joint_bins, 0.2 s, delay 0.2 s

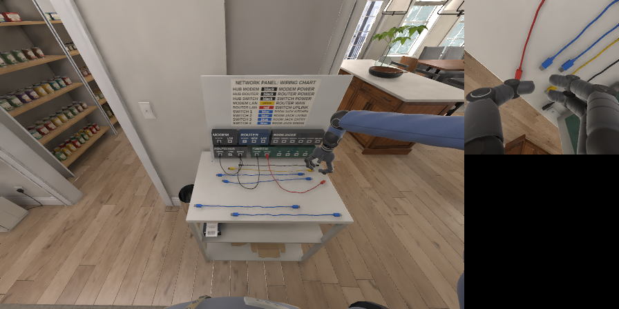R joints 94 56 -114 89 -69 -2 77, 790 -529 89, 4 -5 -100, 70 71 -1, 22, tips 0 -23 158, 15 22 160, -15 22 160. Torso joints 850. Base. Head 0 42. Camera 141 -9 812, 74 0 -67, 0 -100 -1

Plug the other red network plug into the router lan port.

124 131 129 122 128 129 132 38 128 128 128 128 128 128 128 128 128 128 128 128 128 128 128
